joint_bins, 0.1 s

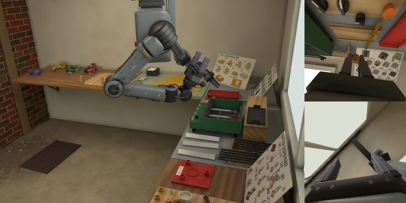R joints -53 -1 -4 136 -12 70 -3, 233 -201 598, 45 2 89, -19 98 7, 94. L joints 36 17 88 39 -35 -74 -80, 529 568 169, 65 -36 -67, 50 86 2, 22. Torso joints 752. Base. Camera -67 -1562 932, 3 93 -38, 100 -5 -5

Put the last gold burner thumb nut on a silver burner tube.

128 128 128 128 128 128 128 255 128 128 128 128 128 128 128 36 128 135 119 120
